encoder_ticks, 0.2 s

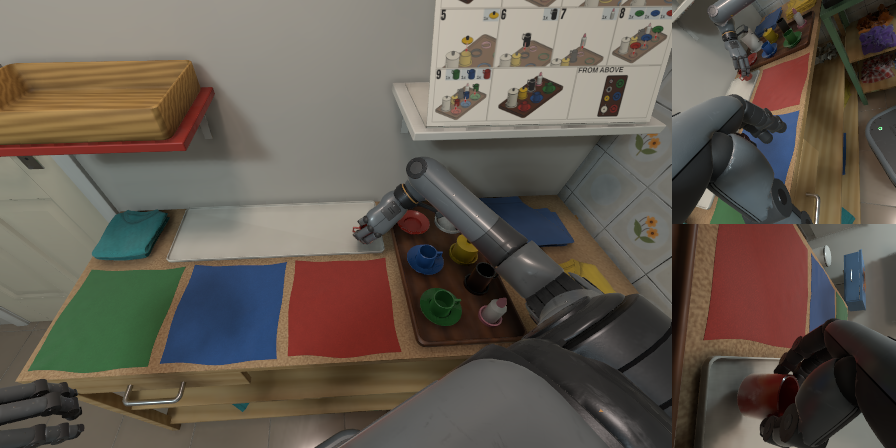R joints 5 47 0 94 89 -79 -120, 533 -355 63, 56 13 -82, -34 94 -8, 39, tips 16 18 124, 26 74 125, 6 72 125, -13 41 58. L joints -21 54 27 125 -82 95 117, 312 280 238, 0 0 -100, -17 99 0, 96, tips 17 13 122, 29 -106 123, 6 -107 125, -18 -107 121. Torso joints 666. Base. Head -28 48. Camera 120 -37 659, 59 -31 -74, -47 -88 0
2106,2584,2045,3120,3056,1154,683,39,16,18,124,26,74,125,6,72,125,-13,41,58,1804,2661,2351,3475,1117,3124,3378,96,17,13,122,29,-106,123,6,-107,125,-18,-107,121,666,0,0,2048,1729,2595

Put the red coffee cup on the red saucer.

2052,2572,2064,3192,3008,1227,793,24,18,33,121,25,66,124,6,64,123,-13,42,57,1804,2660,2352,3475,1117,3124,3378,96,17,13,122,29,-106,123,6,-107,125,-18,-107,121,666,0,0,2048,1730,2595
